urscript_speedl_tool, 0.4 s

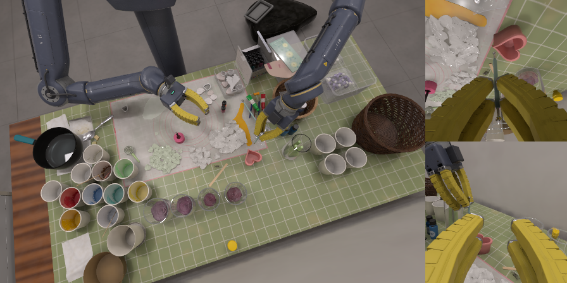R -55 707 304, 80 1 -60, -60 0 -80, 31. L 155 760 251, -35 89 -30, 67 2 -74, 2. Camera 931, -3 96 29, 100 3 0

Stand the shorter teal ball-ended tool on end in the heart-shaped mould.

speedl(in_tool([0.000, 0.000, 0.000, 0.00, 0.00, 0.00]), a=5) # right
rq_move(186) # right
speedl(in_tool([0.045, 0.028, 0.012, -0.07, -0.01, -0.16]), a=5) # left
rq_move(254) # left
